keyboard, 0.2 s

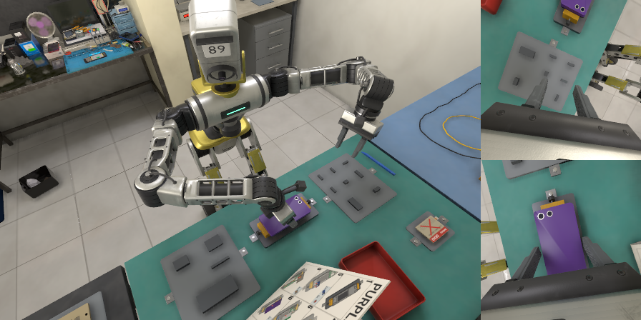R 90 715 375, 32 93 19, 51 0 -86, 81. L 307 623 551, -23 95 -20, -66 0 75, 50. Base. Camera 763, -5 76 64, 100 7 0

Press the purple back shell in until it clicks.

R> r7
